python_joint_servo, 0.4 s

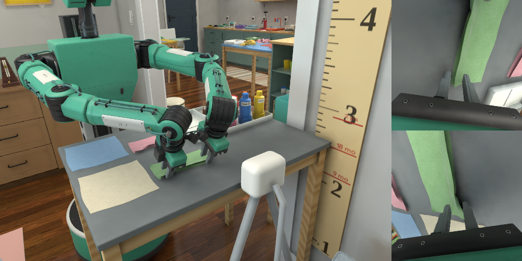R joints 84 -3 -86 33 99 -107 -49, 691 0 25, -43 2 -90, 90 -4 -43, 24. L joints 88 13 -96 46 105 -105 -58, 701 143 25, -42 2 -91, -91 4 42, 24. Torso joints 516. Base. Camera 1374 -317 489, -77 49 -41, 55 83 -5
right.servo_j([1.465, -0.058, -1.493, 0.578, 1.724, -1.869, -0.853])
right.gripper.move(0.024)
left.servo_j([1.528, 0.232, -1.668, 0.810, 1.835, -1.833, -1.017])
left.gripper.move(0.024)
torso.move(0.516)
base.move(0.000, 0.000, 0.000)

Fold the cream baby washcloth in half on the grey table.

right.servo_j([1.478, -0.022, -1.491, 0.660, 1.711, -1.838, -0.812])
left.servo_j([1.558, 0.256, -1.693, 0.862, 1.852, -1.790, -0.998])
